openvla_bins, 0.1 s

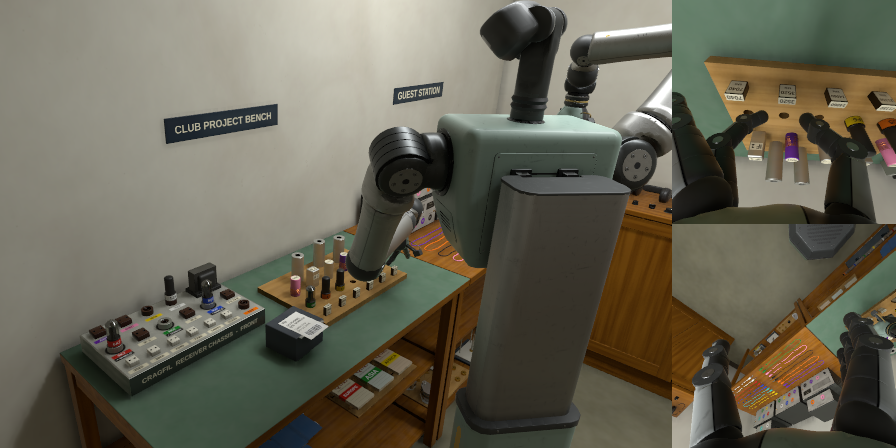R 642 -185 1402, -4 92 38, -99 2 -15, 126, tips 0 -75 145, 23 74 147, 0 74 147, -23 74 147. L 163 135 1669, -30 77 57, -65 27 -71, 36, tips 0 27 145, 23 -102 129, 0 -26 146, -23 -101 131. Base. Camera 845, 4 -92 -38

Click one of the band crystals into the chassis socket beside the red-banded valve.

128 128 128 128 128 128 255 128 128 128 128 128 128 128 128 128 128 128 128 128 131 129 128 128 128 72 128 128 128 128 128 128 128 128 128 128 128 128 128 128 128
